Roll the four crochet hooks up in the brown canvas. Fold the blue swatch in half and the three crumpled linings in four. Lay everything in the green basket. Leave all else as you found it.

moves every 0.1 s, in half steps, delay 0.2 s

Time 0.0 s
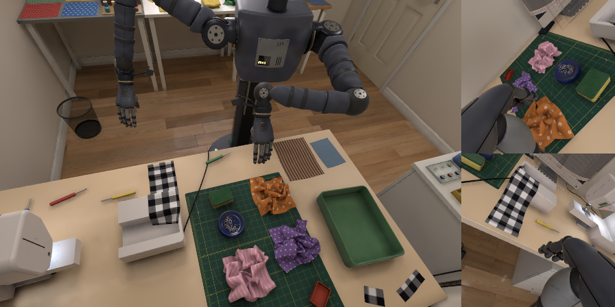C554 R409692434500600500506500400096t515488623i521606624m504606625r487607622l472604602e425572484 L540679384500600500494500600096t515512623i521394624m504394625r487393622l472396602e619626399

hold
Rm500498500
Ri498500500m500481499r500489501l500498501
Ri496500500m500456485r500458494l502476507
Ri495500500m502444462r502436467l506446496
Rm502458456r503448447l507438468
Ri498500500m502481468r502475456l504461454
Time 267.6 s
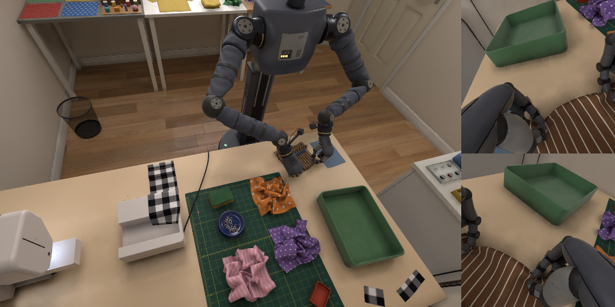C554 R598729391526595518553502415000t516539623i517554623m506544570r491541562l479540556e498655416 L626729408473595485450499587000t516460622i517445623m507456568r490460560l479461554e686674491

Rt500507498m500500497r500501497l500500498 L500508500m500500497l500499499
Ri501496498m500500497l500500498 Lm500499498r500499499l500499499
R499510498m500500497r500501498l500501498
Rm500501498r500501498 Lr499499499l500499499
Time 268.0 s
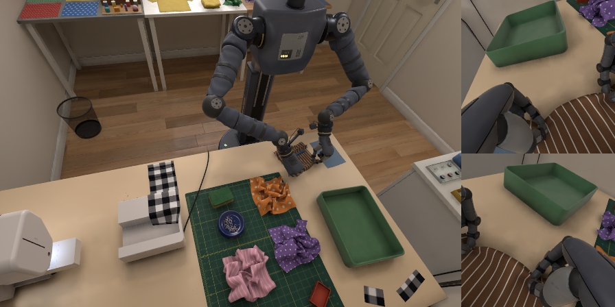C554 R598729391526595518553502415000t516539623i517554623m507544566r490541558l479541553e498655416 L626729408473595485450499587000t516460622i517446623m507456564r490459557l479460552e686674491

Rl500501499 Lr499499499
Rm500501499r500501499
Rr500501499 Lr500498499
hold
R501510497
hold
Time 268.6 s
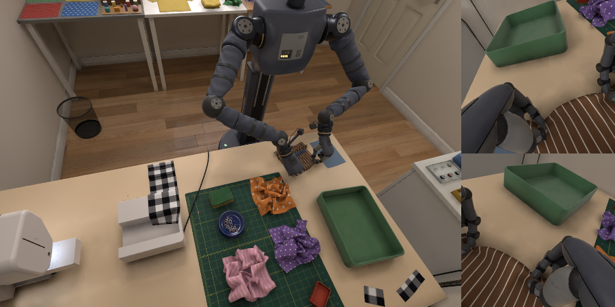C554 R598729391526595518553502415000t516539623i517554623m507545563r490543556l478542551e498655416 L626729408473595485450499587000t516460622i517445623m507455563r490457556l478459551e686674491

hold
Lt500496499
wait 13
Rt500511496i501491497 Lt500492497i501508497
Rt500512496i501490497 Lt501490497i502509497
Ri501490496
R499508498t501513496i502490496
Rt501514495i502489496 L501506497t500490496i501511496
R499506498 L500504500t500489496
R497502499 L500502500
R497498499 L501498502
R497494499 L501492502
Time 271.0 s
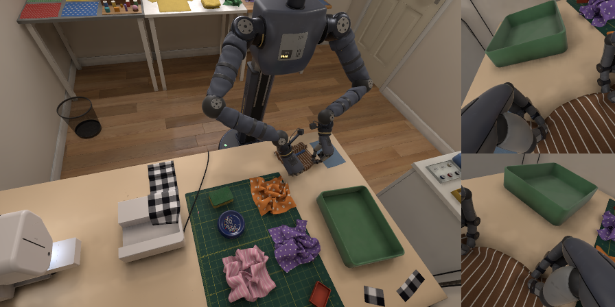C554 R598729391526595518553502415000t516539623i517554624m507545563r490543556l478542551e498655416 L626729408473595486450499587000t516459622i516446624m507455563r490457556l478459551e686674491

R498488501501500502500i502488495 L501488502t501491497i502509497m500500499
R498486501t500509497i501493497 L501486502503500501500t500496499i501504499
R498488501503500501500t499505499i500497499 L499488503t500498499i500502499
R498488501504500503500 L498488501503500501500t500497499i500503499m500500501
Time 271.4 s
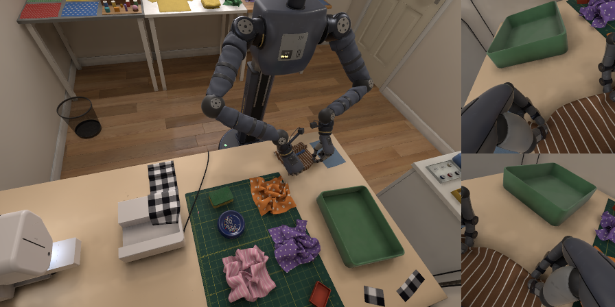C554 R598727391525595518553503415000t516539623i517553624m507545563r490543556l478542551e497654415 L626727408472595487450498586000t516460623i517446624m507455562r490457556l478459551e687673491

R499488503504500503500m500500501 L498488501504500503500r500500501l500500501
R500488504504500503500r500500501 L499486503504500503500
R497488504504500503500t500505498 L497488504504500503500
R497488504504500503500 L497488504504500503500
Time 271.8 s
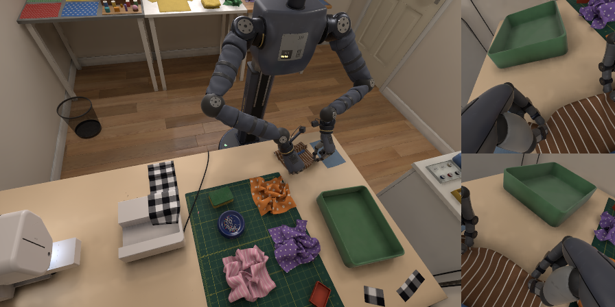C554 R597725392523595521553506415000t516539624i516554624m507545563r490543556l478542551e497652414 L626724409471595489450495586000t516460623i516445624m507455563r490457556l478459551e688672490

R497488504504500503500 L496488505504500503500
R496490505504500503500 L496490505504500503500
R496492505504500503500 L497492504504500503500
R497496504503500501500 L500496504
